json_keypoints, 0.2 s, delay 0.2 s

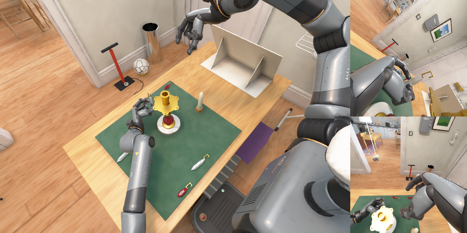R 573 -134 421, 12 47 -88, 93 -37 -8, 33, tips 17 13 123, 27 80 125, 6 44 75, -13 40 67. L 661 -6 150, -3 -100 2, -97 3 25, 5, tips 17 -28 108, 25 -56 109, 6 -44 65, -13 -42 58. Camera 240 243 762, 39 -37 -84, -72 -70 -3
{"right": {"points": [559.3, -190.7, 526.2, 548.7, -124.7, 423.1, 597.7, -144.2, 419.1], "thumb": [16.8, 12.6, 123.2], "index": [26.6, 80.2, 125.2], "middle": [5.6, 43.8, 74.6], "ring": [-13.1, 40.2, 66.5]}, "left": {"points": [664.1, 114.4, 147.9, 648.7, -5.2, 153.4, 673.1, -6.0, 147.2], "thumb": [17.3, -28.1, 107.9], "index": [24.7, -55.6, 108.8], "middle": [5.6, -44.1, 64.7], "ring": [-13.4, -41.6, 58.5]}}

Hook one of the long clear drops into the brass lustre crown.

{"right": {"points": [559.3, -190.7, 526.2, 548.6, -124.7, 423.2, 597.7, -144.2, 419.2], "thumb": [16.8, 12.3, 123.3], "index": [26.3, 80.4, 125.2], "middle": [5.6, 43.9, 74.3], "ring": [-13.3, 40.2, 66.1]}, "left": {"points": [659.2, 112.9, 147.7, 646.8, -6.8, 152.0, 666.2, -7.3, 147.1], "thumb": [18.1, -30.8, 105.8], "index": [24.5, -51.7, 107.2], "middle": [5.6, -44.1, 64.6], "ring": [-13.3, -41.7, 58.5]}}
